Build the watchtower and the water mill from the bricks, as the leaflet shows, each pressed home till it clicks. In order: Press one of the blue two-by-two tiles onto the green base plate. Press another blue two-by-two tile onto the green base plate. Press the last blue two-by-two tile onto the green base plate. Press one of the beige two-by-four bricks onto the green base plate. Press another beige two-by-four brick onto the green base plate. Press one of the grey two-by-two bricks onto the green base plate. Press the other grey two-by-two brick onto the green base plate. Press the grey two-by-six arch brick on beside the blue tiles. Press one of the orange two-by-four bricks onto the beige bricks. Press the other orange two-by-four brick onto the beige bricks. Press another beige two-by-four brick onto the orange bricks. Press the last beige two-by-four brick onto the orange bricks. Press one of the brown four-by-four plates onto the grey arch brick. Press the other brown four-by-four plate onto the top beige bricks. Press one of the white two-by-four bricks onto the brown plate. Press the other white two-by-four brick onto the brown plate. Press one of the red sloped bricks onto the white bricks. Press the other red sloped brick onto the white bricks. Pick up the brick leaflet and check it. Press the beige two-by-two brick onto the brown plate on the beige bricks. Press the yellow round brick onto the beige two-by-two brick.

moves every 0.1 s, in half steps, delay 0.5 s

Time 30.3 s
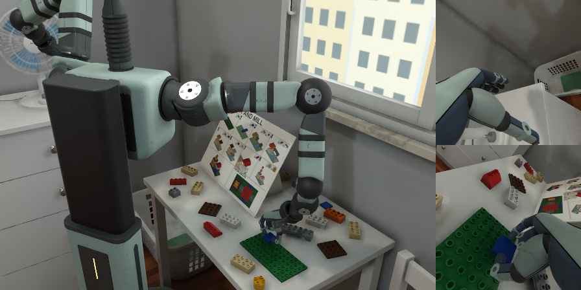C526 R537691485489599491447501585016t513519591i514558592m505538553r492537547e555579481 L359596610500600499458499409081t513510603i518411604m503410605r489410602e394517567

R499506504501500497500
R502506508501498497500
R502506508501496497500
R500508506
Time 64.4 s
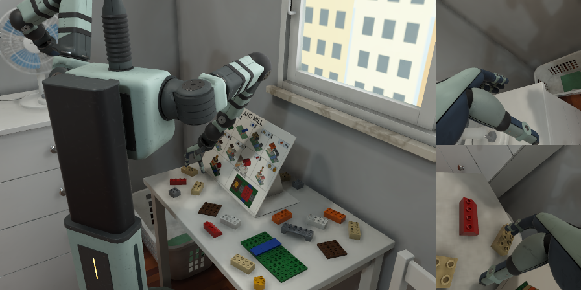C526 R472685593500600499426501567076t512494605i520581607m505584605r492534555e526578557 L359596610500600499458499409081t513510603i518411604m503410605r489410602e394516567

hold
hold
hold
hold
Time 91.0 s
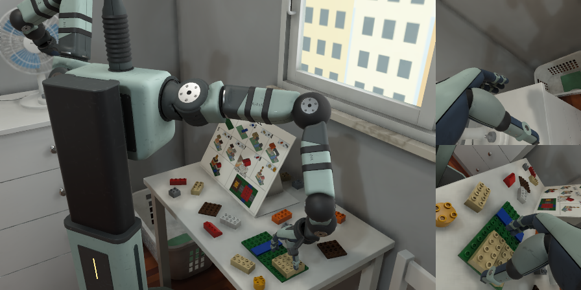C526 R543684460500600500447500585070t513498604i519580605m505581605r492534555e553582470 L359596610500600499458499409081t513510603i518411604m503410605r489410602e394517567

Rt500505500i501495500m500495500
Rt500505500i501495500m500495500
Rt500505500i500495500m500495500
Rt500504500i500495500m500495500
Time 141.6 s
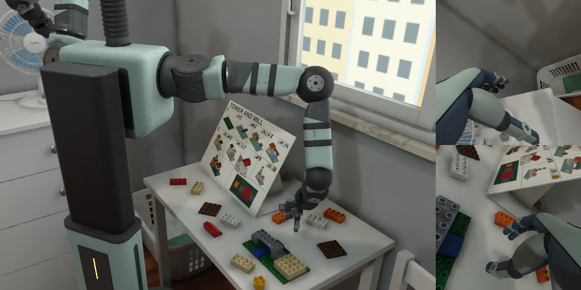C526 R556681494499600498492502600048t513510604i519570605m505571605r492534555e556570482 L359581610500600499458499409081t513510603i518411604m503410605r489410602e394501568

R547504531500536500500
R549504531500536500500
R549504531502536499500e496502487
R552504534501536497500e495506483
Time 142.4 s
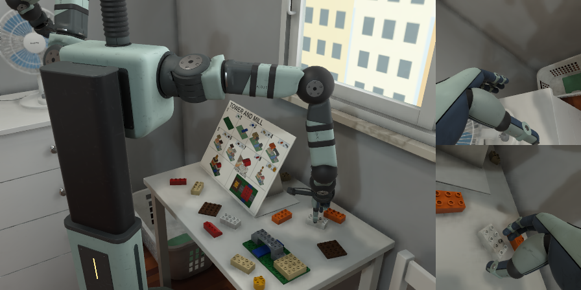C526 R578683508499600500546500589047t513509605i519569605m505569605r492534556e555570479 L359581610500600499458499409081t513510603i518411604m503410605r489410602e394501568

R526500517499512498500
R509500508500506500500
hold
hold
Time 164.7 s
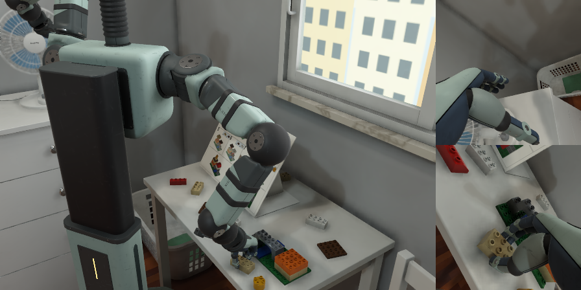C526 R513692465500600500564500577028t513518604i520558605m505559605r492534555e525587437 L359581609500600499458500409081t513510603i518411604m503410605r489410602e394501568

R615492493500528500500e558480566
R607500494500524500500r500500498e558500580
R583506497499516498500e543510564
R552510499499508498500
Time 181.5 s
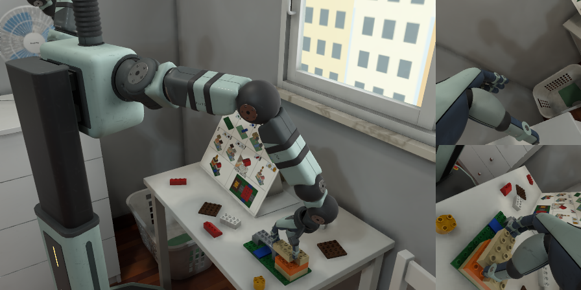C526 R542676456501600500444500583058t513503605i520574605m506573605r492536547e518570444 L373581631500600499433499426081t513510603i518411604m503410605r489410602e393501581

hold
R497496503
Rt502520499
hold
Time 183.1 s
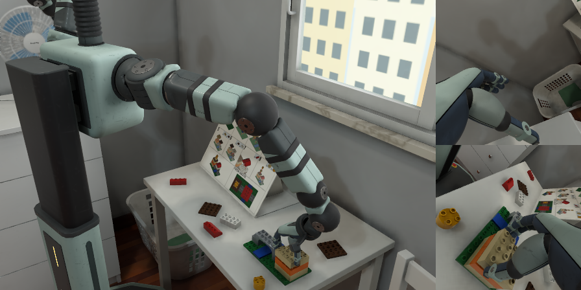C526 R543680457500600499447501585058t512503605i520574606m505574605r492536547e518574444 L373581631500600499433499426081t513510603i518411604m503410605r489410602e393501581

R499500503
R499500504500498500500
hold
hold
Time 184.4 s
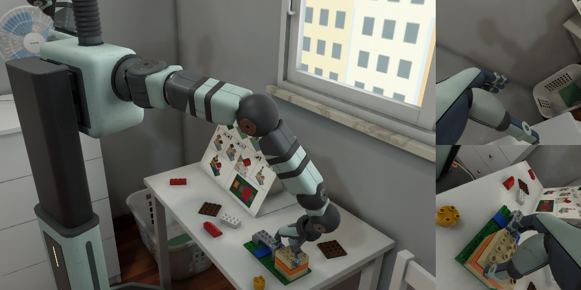C526 R543681458500600500446500584058t513503605i520573606m506573605r492536547e519576446 L372581631500600499433500426081t513510603i518411604m503410605r489410602e393501581

Rt502535494i499484498m500483497
R499510498t501526498i499488500m499488499
R499502498t500509500i500496500m500495500
R497494499t500499500i500500501m500500501
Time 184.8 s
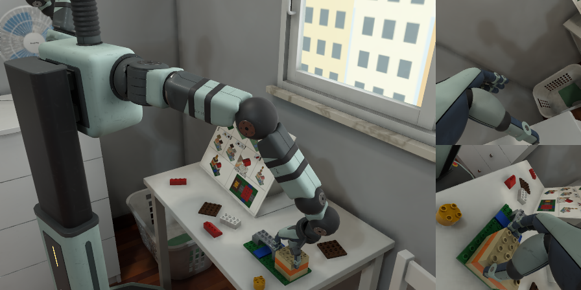C526 R543683458500600500446500584057t513503605i520572605m505572605r492536547e519578447 L372581632500600499433500426081t513510603i518411604m503410605r489410602e393501582

R497494499
R497494499i500501500m500501500
R496494499t500500501
R496492499t500498500i500503499m500503499
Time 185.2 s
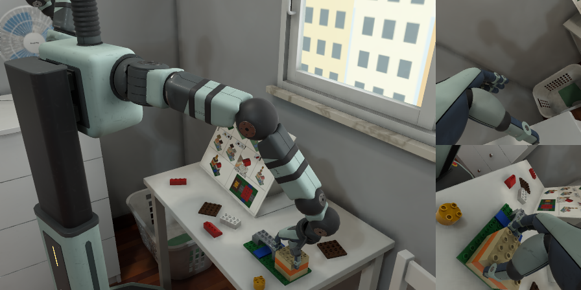C526 R543683458500600500446500584058t513502604i520573605m506573605r492536547e519577446 L372581632500600499433499426081t513510603i518411604m503410605r489410602e393501582

R496486501t500495500i500507500m500507500r500499502
R499480503m500507500r500499504
R499476503t500498500r500498505
R496474501r500499505e499476498 Le502500499
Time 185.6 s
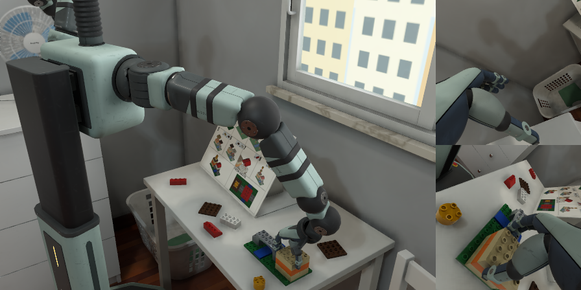C526 R543682457500600500446500584062t513500604i520575606m506575605r492536547e519576446 L373581631500600500433499426081t513510603i518411604m503410605r489410602e393501581

R494472500r500499504e503474501 Le500500500
R496480499t500501500r500500503e501482502
Re500496500
Rr500500501
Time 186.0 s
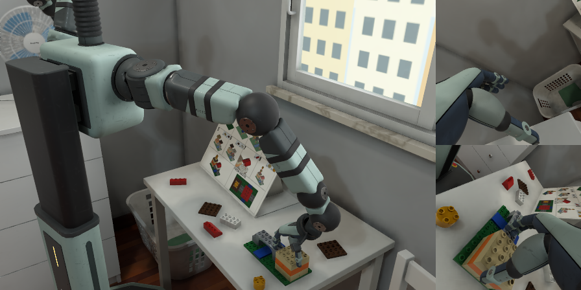C526 R543679458500600499446501584074t513495604i520581606m506581605r492534551e518573444 L373581631500600499433499426081t513510603i518411604m503410605r489410602e393501581

hold
hold
Rt500499500i499502500m499494500
Rt500497500i496504500m498474492
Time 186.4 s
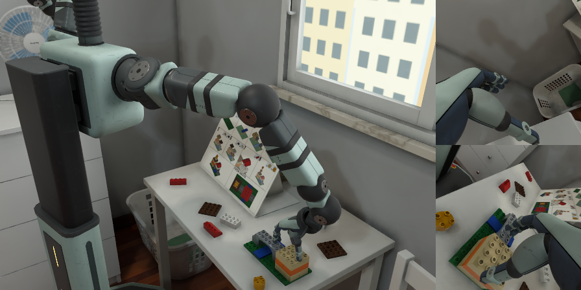C526 R543675458500600499446501584073t513496605i520582606m506582605r492534555e518569444 L372581631500600499433499426081t513510603i518411604m503410605r489410602e393501581

Rt500495499i494506499m498462477
Rt500494499i494505499m500463465
Rm503479466
Ri498501499m503492480
Rm500498494
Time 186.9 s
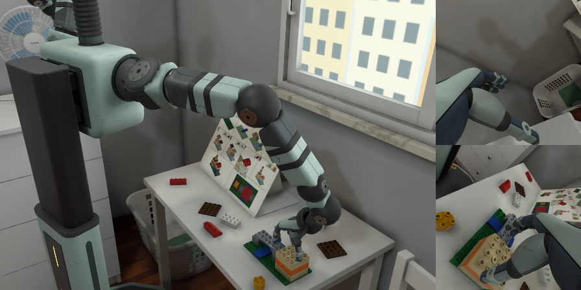C526 R543675457500600499446501584071t513495605i519584606m505574604r492534555e518569444 L373581631500600499433499426081t513510603i518411604m503410605r489410602e393501581

Rm500499496
R496498501t500506501i500498500
R484500517500504500500t500509500i499495499
R471502536503508501500t500509499
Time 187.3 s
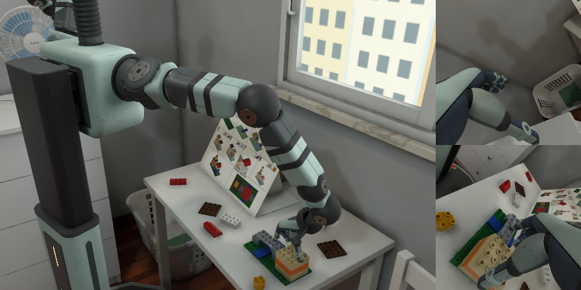C526 R543675457500600499446501584060t513490603i513587605m506537566r492534555e518569444 L373581631500600499433499426081t513510603i518411604m503410605r489410602e393501581

R456504560503516501500t500507496
R442506577501522502500t500504496i500497495
R434506585501526504500t500508501i501492501m500500499
R432508590501530504500t500500499i501500498m499500500
R432510590501534504500t497499499i500501498
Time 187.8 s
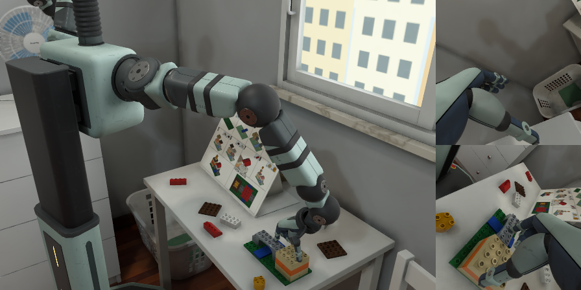C526 R541675460500600500448500585050t513496604i513581606m506537562r492534555e518568444 L373581631500600499433499426081t513510603i518411604m503410605r489410602e393501581

R431510588502534506500t498497497m500500501
R431508588500536506500t500498498
R432508590499536504500
R432508590499536504500t501500500
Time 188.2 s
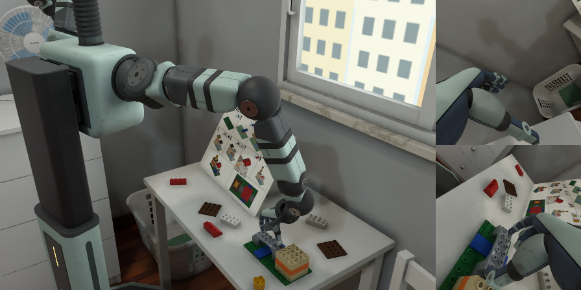C526 R529677477498600501463499593040t513503602i513575603m506537562r492534555e518565445 L372581631500600499433499426081t513510603i518411604m503410605r489410602e393501581

R434510590499536504500t501500500
R434510590499534504500e450610474
R435510587499530504500e447616491
R437510587499528504500e434624504
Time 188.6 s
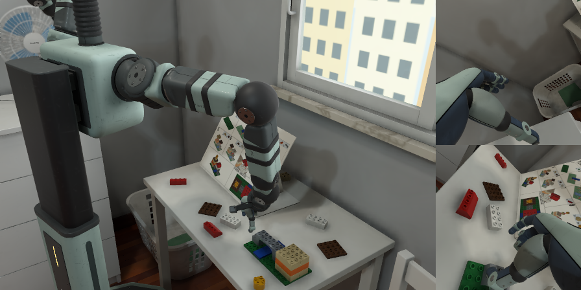C526 R515680497494600502489498599043t512501599i513577601m505536563r492534555e516571441 L373581631500600499433499426081t513510603i518411604m503410605r489410602e393501581

R440508582499524504500e429620516
R451504565499518503500e438596522
R464504545498512501500e448570520
R479502521e468536510
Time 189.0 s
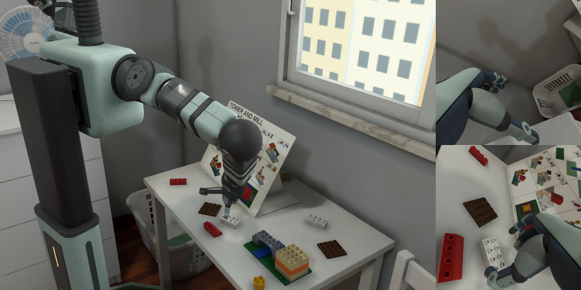C526 R500682516491600503515498599043t513501599i513578601m505536563r492534555e505594435 L372581631500600499433499426081t513510603i518411604m503410605r489410602e393501581

hold
hold
hold
R500500500
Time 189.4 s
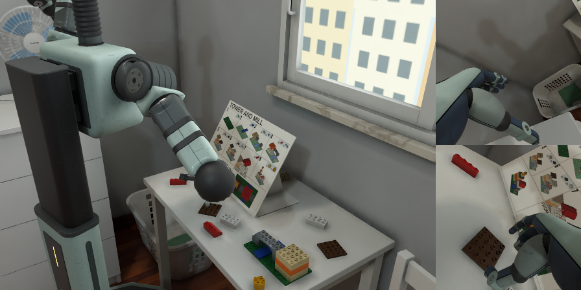C526 R489684533489599503531500595043t513501599i513578601m505536563r492534555e491616440 L372581631500600499433499426081t513510603i518411604m503410605r489410602e393501581

hold
R499504498
R503516495
R506532494
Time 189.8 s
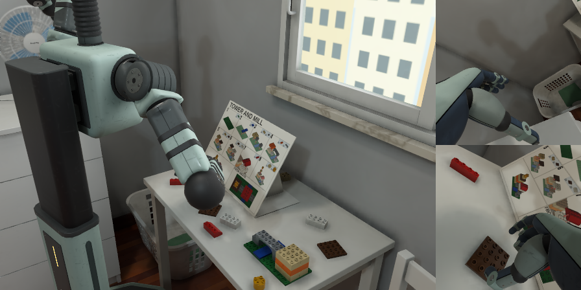C526 R487685534489599503532500595043t513501599i513578601m505536563r492534555e490617440 L372581631500600499433499426081t513510603i518411604m503410605r489410602e393501581

R506546494502502499500
R505546496
R501538497
R500524500
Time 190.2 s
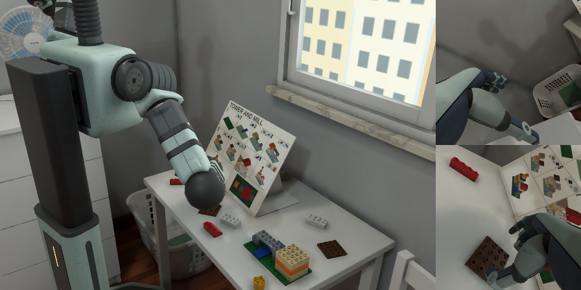C526 R488685534489599503532500595043t513501599i513578601m505536563r492534555e490617440 L372581631500600499433499426081t513510603i518411604m503410605r489410602e393501581

R500510500500500500500
hold
hold
Rt499501501
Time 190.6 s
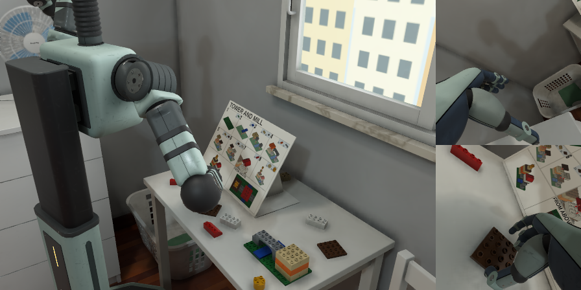C526 R489695533489599504533500594043t513501599i513578601m505536563r492534555e487621442 L372581631500600499433499426081t513510603i518411604m503410605r489410602e393501581

R499504498t499505496i500497496
R499500498t499506494i500495494
R499498498i500495494
Rt500502502i500497502m500500499
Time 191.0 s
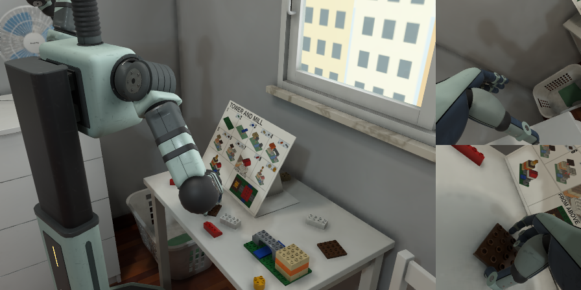C526 R489696534489599504533500595044t513501599i513578601m505536563r492534555e487621442 L372581631500600499433500426081t513510603i518411604m503410605r489410602e393501581

Rt500505502i500494500m500500498r500500499
Rt501505500i501495499m500500497r500500498
Rt501507498i501494497
Ri501493498m500500497r500500497
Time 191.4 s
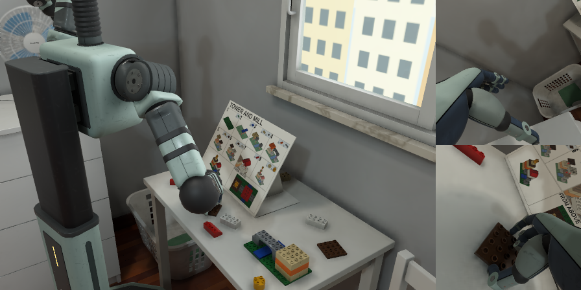C526 R489696534489599504533500595036t512506594i513573595m505536563r492534555e487621442 L372581631500600499433499426081t513510603i518411604m503410605r489410602e393501581

Rt500508499i501492499m500500497
Rt500509499i501491499r500500498
Rt500510499i501490499m500500498r500501498
R499500498
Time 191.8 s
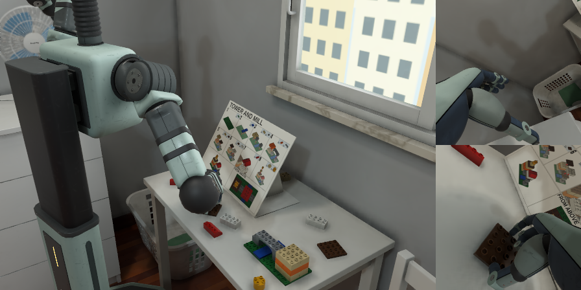C526 R489696534489599504533500595036t513506595i513572596m505537560r492534554e487621442 L372581631500600499433499426081t513510603i518411604m503410605r489410602e393501581

Rt500511499i501488498m500500498r500501498
Rt500512498m500500498
Rt500513498i501487497m500500498r500501498
hold
Rt500514498i501486497m500501498r500501498
R499498498
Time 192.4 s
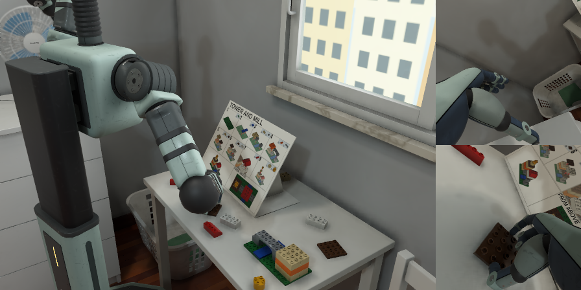C526 R489696533489599504533500595036t513506595i513572596m505537556r492535550e487621442 L372581631500600499433499426081t513510603i518411604m503410605r489410602e393501581

hold
R499496498
R497492499
R497480499
R499462498500502500500
R507442487500508500500
R517430474500516500500e520454469
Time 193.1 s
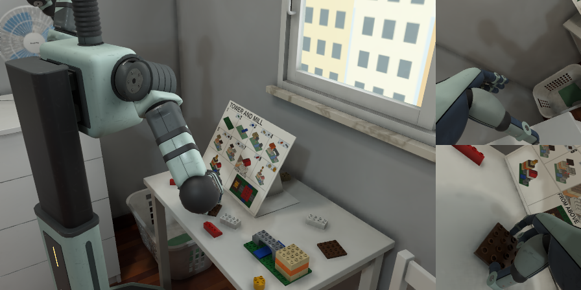C526 R489696533489599504533500595036t513506595i513573596m505538553r492536547e487621442 L372581631500600499433499426081t513510603i518411604m503410605r489410602e393501581

R536440453500520500500e525434461
R551458436500524500500e531416459
R559480427501526502500e530412463
R562494424501528502500
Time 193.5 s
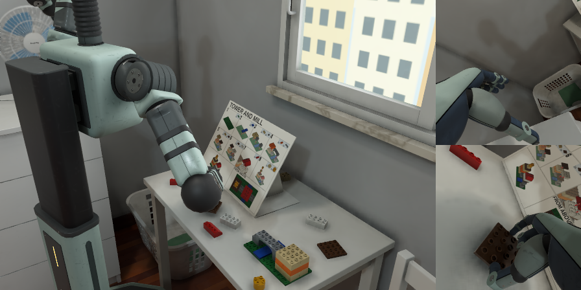C526 R489690533489599504534500594036t513506595i513573596m505538553r492536547e490616439 L372581631500600499433499426081t513510603i518411604m503410605r489410602e393501581

R565500419500530500500
R565500419500530500500e524422488
R564500422500530500500e508438487
R564500422498528501500e488458481
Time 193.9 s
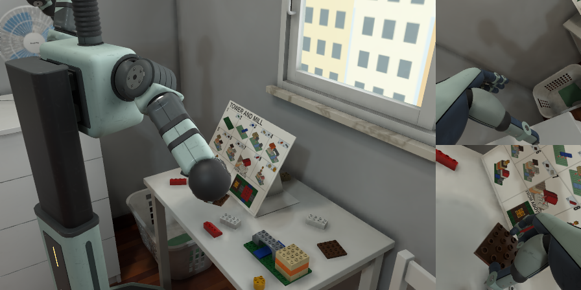C526 R498679522490599506549500587036t513506595i513573596m505538553r492536547e495600431 L372581631500600499433499426081t513510603i518411604m503410605r489410602e393501581

R563500420498528501500e468472470
R562500418500526500500e459486471
R560500425500522500500e468490478
R556502430500518500500e474496485
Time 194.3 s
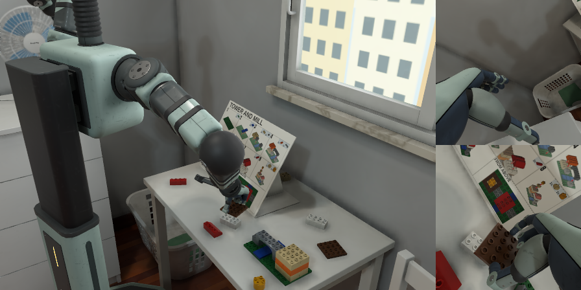C526 R512678505491599509567500575036t513506595i513573596m505538553r492536547e500583427 L373581631500600499433499426081t513510603i518411604m503410605r489410602e393501581

R542508447500512500500e489496493
R527512466500508500500e500502500
R512508486
hold
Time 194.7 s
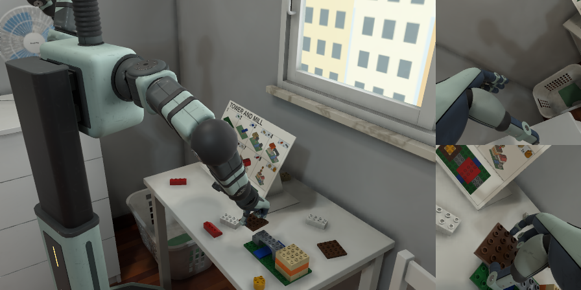C526 R526679488492599510580500560036t513506595i513573596m505538553r492536547e493579422 L372581631500600499433499426081t513510603i518411604m503410605r489410602e393501581

hold
hold
hold
hold
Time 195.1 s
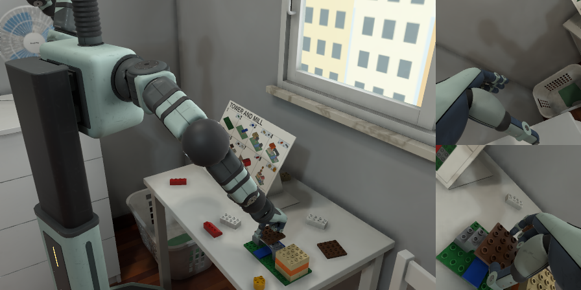C526 R534680478492599511585501553036t513506595i513573596m505538553r492536547e492579421 L373581631500600499433499426081t513510603i518411604m503410605r489410602e393501581

R498498501
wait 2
R497504503
R495508504497498499500
R495510506t499514498
R494510506499498498500
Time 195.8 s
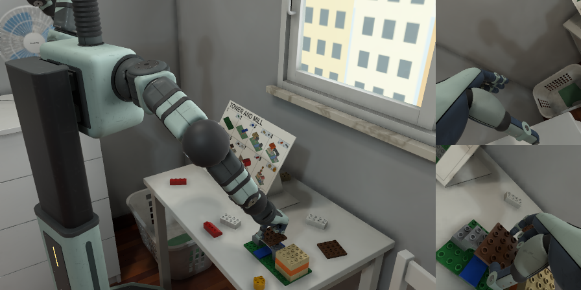C526 R534681478493599511585501553036t513506595i513573596m505538553r492536547e492579421 L373581631500600499433499426081t513510603i518411604m503410605r489410602e393501581

R495510506
R498508501
hold
R497502499
hold
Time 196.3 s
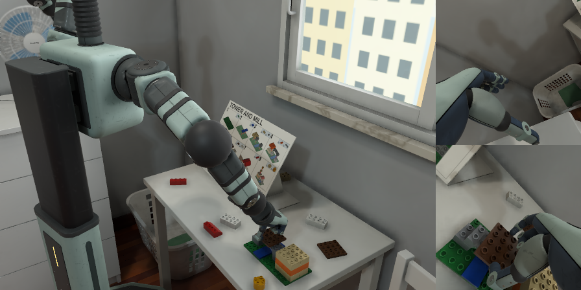C526 R534683479493599510584501554036t513506595i513573596m505538553r492536547e494580423 L373581631500600499433499426081t513510603i518411604m503410605r489410602e393501581

hold
R497508499
R497516499
R497522499498500501500
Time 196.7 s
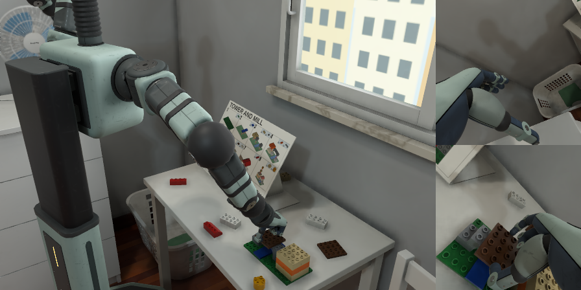C526 R534684480494599510584500554036t512506595i513573595m505538553r492536547e494581423 L372581631500600499433499426081t513510603i518411604m503410605r489410602e393501581

R497526499
R497524499
R497522497
R496512495
R498502494
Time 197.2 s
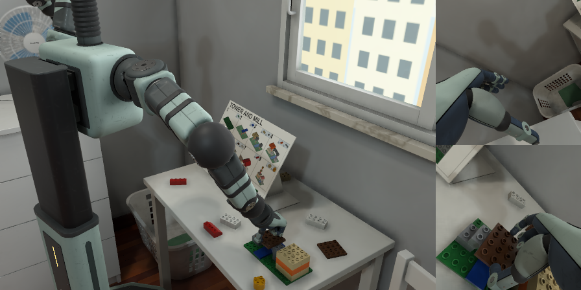C526 R534685480494599510584499554037t512506594i512572594m505538553r492536547e495582424 L372581631500600499433500426081t513510603i518411604m503410605r489410602e393501581

R497500497
hold
hold
hold
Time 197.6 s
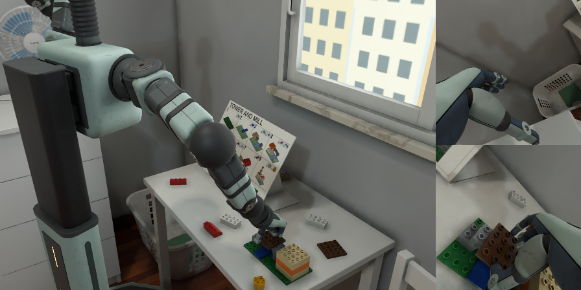C526 R534685480494599509584500554037t511505593i512572594m505538553r492536547e496582424 L371581631500600499433500426081t513510603i518411604m503410605r489410602e393501581

R497510499
R497516499
R497524499
R497530499
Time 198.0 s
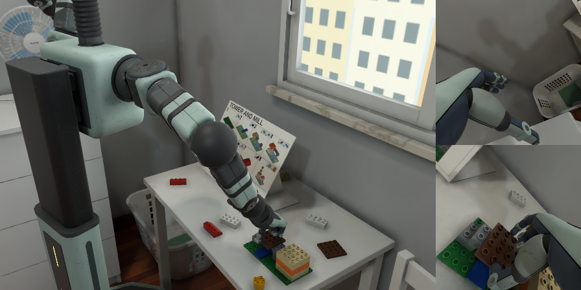C526 R534685480494599509584500554037t512506594i513572595m505538553r492536547e496581424 L372581631500600499433499426081t513510603i518411604m503410605r489410602e393501581

R497530497
Rt502515500
hold
hold
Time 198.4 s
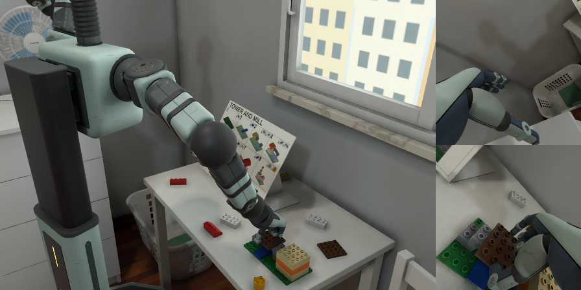C526 R534685480495599510584499554037t511505593i512572594m505538553r492536547e497582425 L371581631500600500433500426081t513510603i518411604m503410605r489410602e393501581

hold
R498516494
R498508494
R499506496
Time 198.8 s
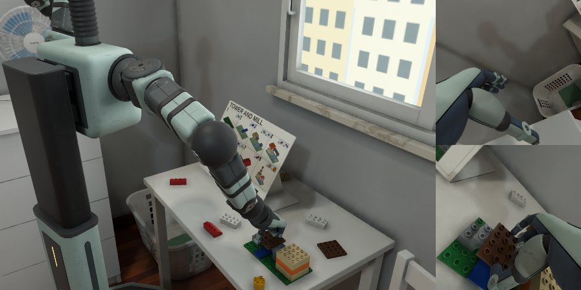C526 R534686480495599509584499554038t511505592i512573593m505538553r492536547e498582425 L371581631500600499433500426081t513510603i518411604m503410605r489410602e393501582

Rt502515498i502485497
hold
hold
L515500487
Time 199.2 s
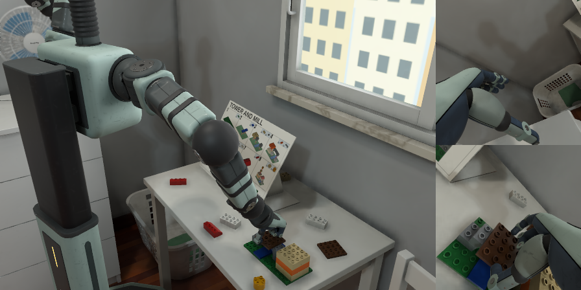C526 R534685480494599509584500554037t512505593i512573594m505538553r492536547e497581425 L372581631500600499433500426081t513510603i518411604m503410605r489410602e393501581

L532500475
L539500469
L535500470
L520500483
